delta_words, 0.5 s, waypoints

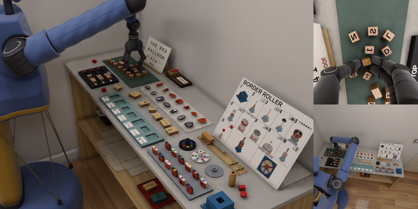R -136 1032 2144, 0 100 0, -91 0 -42, 28, tips 0 -26 177, 15 25 178, -15 25 178. Base. Camera 1065, 0 52 85, 100 0 0

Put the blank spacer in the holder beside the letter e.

R right 1 down 6 close 1t500502500i500497500m500498500 B500500500
